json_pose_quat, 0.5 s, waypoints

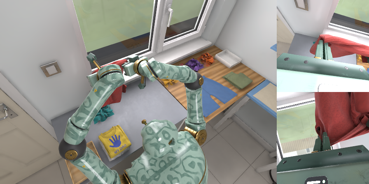R 556 -36 556, 88 9 -47, -10 99 1, 3. L 554 109 547, 76 1 -64, 2 -100 0, 3. Base. Camera 70 237 1049, 49 -37 -79, -55 -83 5
{"right": {"position": [0.556, -0.036, 0.556], "rotation": [0.514, -0.040, 0.856, 0.031], "gripper": 0.003}, "left": {"position": [0.554, 0.109, 0.547], "rotation": [0.003, -0.907, -0.008, -0.422], "gripper": 0.003}, "base": [0.000, 0.000, 0.000]}

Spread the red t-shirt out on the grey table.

{"right": {"position": [0.556, -0.037, 0.556], "rotation": [0.514, -0.039, 0.856, 0.031], "gripper": 0.000}, "left": {"position": [0.554, 0.108, 0.547], "rotation": [0.004, -0.907, -0.008, -0.422], "gripper": 0.000}, "base": [-0.011, -0.130, 0.000]}
